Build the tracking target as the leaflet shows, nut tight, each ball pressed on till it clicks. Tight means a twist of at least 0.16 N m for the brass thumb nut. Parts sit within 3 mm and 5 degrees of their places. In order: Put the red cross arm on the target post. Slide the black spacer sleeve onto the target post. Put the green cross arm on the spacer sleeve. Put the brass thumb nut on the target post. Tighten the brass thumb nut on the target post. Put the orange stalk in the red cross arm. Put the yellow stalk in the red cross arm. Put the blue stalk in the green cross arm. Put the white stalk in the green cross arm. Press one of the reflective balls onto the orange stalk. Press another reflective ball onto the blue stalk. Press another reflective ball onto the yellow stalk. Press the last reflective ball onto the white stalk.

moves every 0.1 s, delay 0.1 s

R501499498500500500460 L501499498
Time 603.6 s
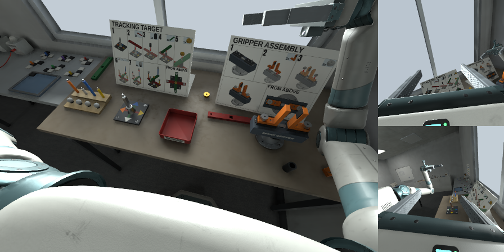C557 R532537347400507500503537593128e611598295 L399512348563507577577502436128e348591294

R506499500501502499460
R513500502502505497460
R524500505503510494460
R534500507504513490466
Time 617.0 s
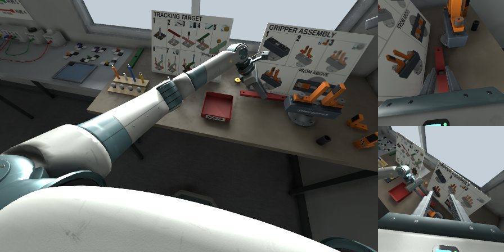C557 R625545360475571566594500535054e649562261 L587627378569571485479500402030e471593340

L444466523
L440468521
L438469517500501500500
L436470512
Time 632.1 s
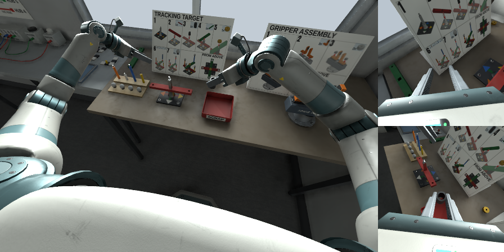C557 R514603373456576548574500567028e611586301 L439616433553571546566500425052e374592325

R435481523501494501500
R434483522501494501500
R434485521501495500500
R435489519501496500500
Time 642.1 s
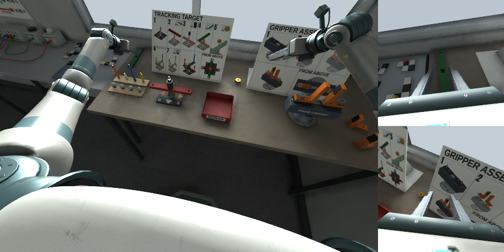C557 R596595400491571570599500512054e636578281 L408628471515567573598500480052e390590337

L506519508
L506520510500499501500
L504517510
R500499498 L503513508
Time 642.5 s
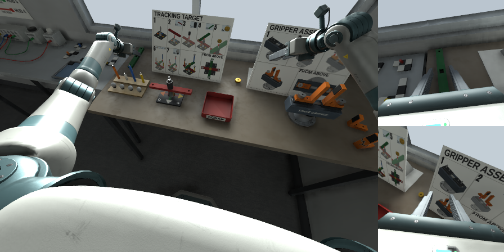C557 R596595400491571570599500512054e636578280 L409634474514567573598500481052e397590339

L501507505
L501504501
hold
hold
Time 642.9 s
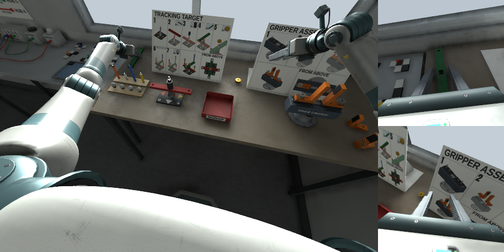C557 R596595400491571570599500512054e636578280 L410637476514567573598501481052e399589341

hold
L500498498500500500460
L500498498500500500460
L500498498500500500463
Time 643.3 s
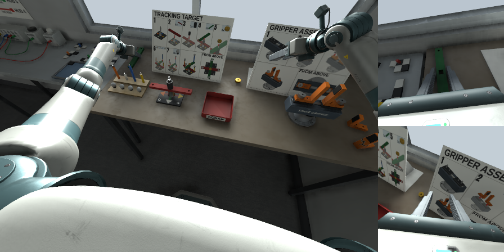C557 R596595400491571570599500512054e636578280 L410637476514567573598501481029e399590341

hold
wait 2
L500489498
L501479498
L502465495
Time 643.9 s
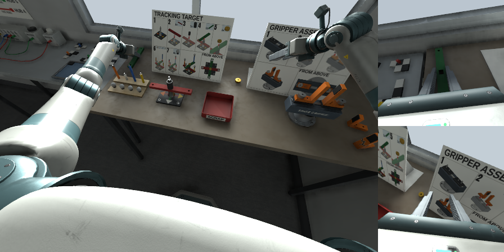C557 R596595400491571570599500512054e636578280 L410635476514567573598501481030e399589341

L504454489
L506447480
L508443471501501499500e473499487
L511445462
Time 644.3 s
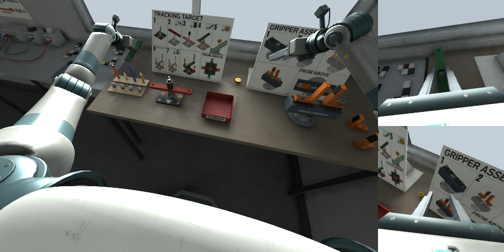C557 R596595400491571570599500512054e636578280 L411619471513567573598501481030e390587338

L515448456500502499500
L519454450
L522460446
L526467443500501500500
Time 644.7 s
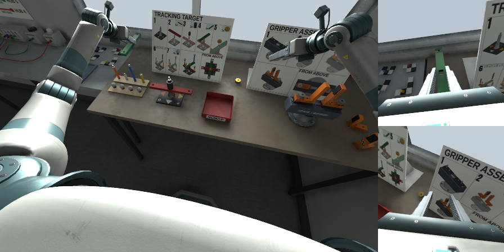C557 R596595400491571570599500512054e636578280 L417604455514567573598501480030e379588331

L529474442500502500500
L533480442
L536485442
L540489443
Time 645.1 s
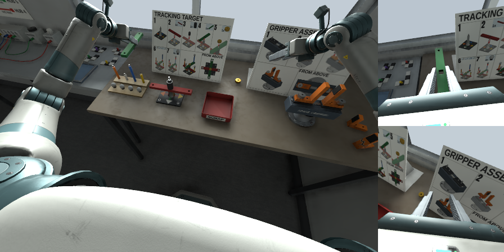C557 R596595400491571570599500512054e636578280 L426596436515566573598501479030e372589325

L542492444
L545495446499502500500
L547497447
L549500448
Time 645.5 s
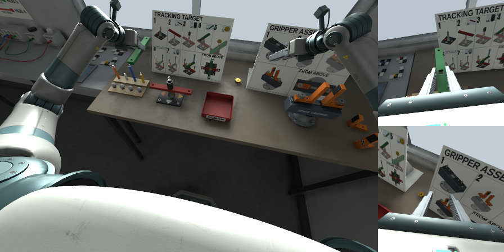C557 R596595400491571570599500512054e636578281 L441594418516567573598501478030e372592323

L550501450
L551502451500501500500
L551502453
L551503455500502500500e530509517
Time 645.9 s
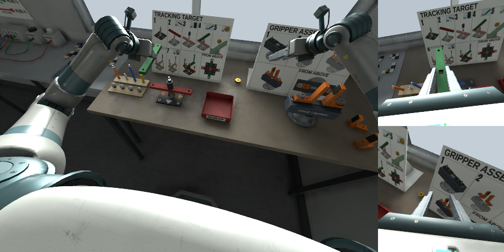C557 R596595400491571570599500512054e636578281 L457595402516567573597501477030e380597327

L549505458e524497519
R500499499 L540508466e515491516
L530512474e511494511
L517516484e506503502
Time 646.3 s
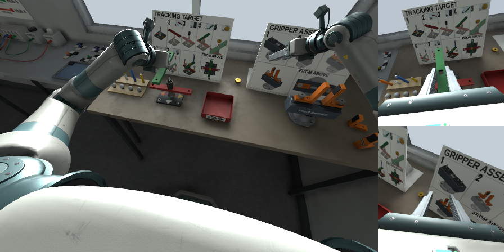C557 R596595400491571570599500512054e635578281 L470598390517566573597502476030e386595332

L508518492
L502513497
hold
hold
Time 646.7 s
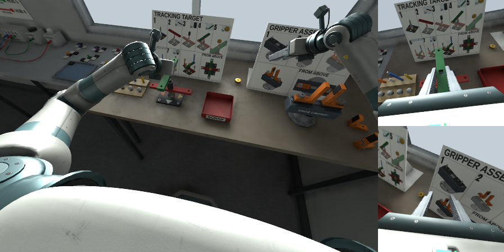C557 R596595400491571570599500512054e635578281 L473603388517567572597501476030e387597331

hold
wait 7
L499508499
L500516499
L499520498
